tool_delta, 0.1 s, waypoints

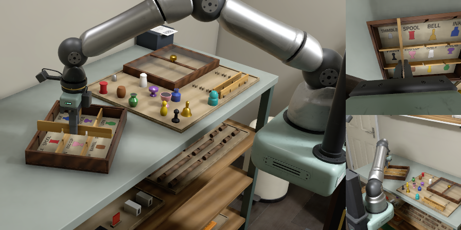R -208 754 1283, 1 100 0, 9 0 100, 4. Camera 834, 4 47 88, 100 -8 0

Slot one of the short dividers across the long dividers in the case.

R500500520500501500496
